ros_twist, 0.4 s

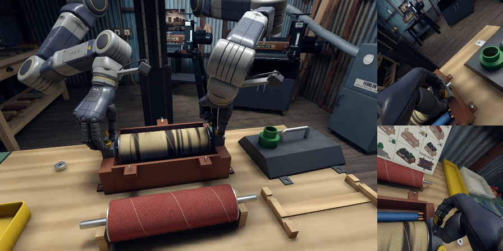R 482 -144 119, 0 2 -100, 87 -49 -1, 22, tips 15 28 124, 24 66 125, 6 65 125, -10 40 66, -21 39 59. L 482 154 118, 0 0 -100, 99 -14 0, 21, tips 15 -29 124, 24 -66 125, 6 -64 126, -10 -40 66, -22 -39 59. Base. Camera 931 -14 397, -86 16 -48, 18 98 0

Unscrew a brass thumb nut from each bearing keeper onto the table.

right_twist: {linear: {x: 0.000, y: 0.001, z: -0.001}, angular: {x: -0.01, y: -0.01, z: 0.50}}
right_gripper: {position: 0.018}
right_thumb: {thumb_x: 0.002, thumb_y: 0.009, thumb_z: 0.000}
right_index: {index_x: 0.001, index_y: -0.006, index_z: 0.000}
right_middle: {middle_x: 0.000, middle_y: 0.001, middle_z: -0.001}
right_ring: {ring_x: 0.000, ring_y: 0.000, ring_z: 0.000}
right_little: {little_x: 0.000, little_y: 0.000, little_z: 0.000}
left_twist: {linear: {x: 0.000, y: -0.001, z: 0.001}, angular: {x: -0.01, y: -0.02, z: 0.50}}
left_gripper: {position: 0.004}
left_thumb: {thumb_x: 0.004, thumb_y: -0.037, thumb_z: -0.012}
left_index: {index_x: -0.002, index_y: 0.017, index_z: -0.004}
left_middle: {middle_x: 0.000, middle_y: 0.014, middle_z: -0.009}
left_ring: {ring_x: 0.000, ring_y: 0.001, ring_z: -0.005}
left_little: {little_x: 0.002, little_y: 0.000, little_z: -0.008}
cmd_vel: {linear: {x: 0.000, y: 0.000}, angular: {z: 0.000}}
